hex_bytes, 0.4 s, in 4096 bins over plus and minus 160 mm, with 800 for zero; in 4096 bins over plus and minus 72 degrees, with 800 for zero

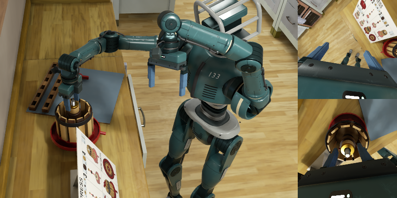R -246 1085 1153, 1 100 -1, 37 0 93, 60. L 110 766 909, 5 94 -34, -76 26 60, 110. Base. Camera 2239, 5 67 74, 100 -7 0

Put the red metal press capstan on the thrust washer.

91A8BF6BF7FF7FE7E8748800800800800800800000800800800
